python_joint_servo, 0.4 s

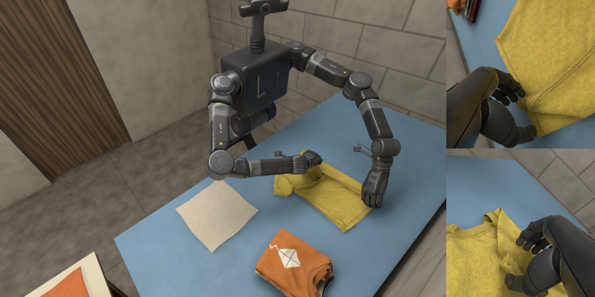R joints 59 40 -86 101 109 -43 -63, 348 -13 843, -6 28 -96, -19 94 28, 48, tips 15 15 124, 21 78 125, 4 78 126, -12 78 122, -27 80 109. L joints 80 11 -101 49 99 -45 -61, 629 47 839, 32 25 -91, -6 97 24, 47, tips 15 -15 125, 21 -78 125, 4 -78 125, -12 -78 121, -28 -81 109. Torso joints 325. Base. Camera 756 -721 1712, -61 39 -69, 61 79 -9
right.servo_j([1.038, 0.692, -1.494, 1.765, 1.910, -0.754, -1.102])
right.gripper.move(0.048)
right.move_thumb(0.015, 0.015, 0.124)
right.move_index(0.021, 0.078, 0.125)
right.move_middle(0.004, 0.078, 0.126)
right.move_ring(-0.012, 0.078, 0.122)
right.move_little(-0.027, 0.080, 0.109)
left.servo_j([1.391, 0.188, -1.757, 0.847, 1.729, -0.787, -1.068])
left.gripper.move(0.047)
left.move_thumb(0.015, -0.015, 0.125)
left.move_index(0.021, -0.078, 0.125)
left.move_middle(0.004, -0.078, 0.125)
left.move_ring(-0.012, -0.078, 0.121)
left.move_little(-0.028, -0.081, 0.109)
torso.move(0.325)
base.move(0.000, 0.000, 0.000)

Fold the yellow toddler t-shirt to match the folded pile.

right.servo_j([1.099, 0.703, -1.548, 1.801, 1.808, -0.757, -0.960])
right.move_index(0.021, 0.078, 0.126)
right.move_ring(-0.013, 0.078, 0.122)
left.servo_j([1.362, 0.202, -1.714, 0.856, 1.755, -0.746, -1.091])
left.move_thumb(0.015, -0.015, 0.124)
left.move_middle(0.004, -0.078, 0.126)
